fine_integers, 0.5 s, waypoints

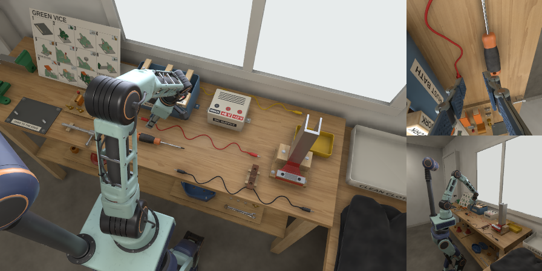R 434 118 88, -6 45 -89, -100 -5 4, 35. Base. Camera -104 -283 1091, 46 16 -87, 31 -95 -1
43376,11845,8807,-20229,19339,5269,3480,0,0,0

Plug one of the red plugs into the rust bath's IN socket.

45751,14474,6604,-17267,21562,3985,3481,-21,-24,0
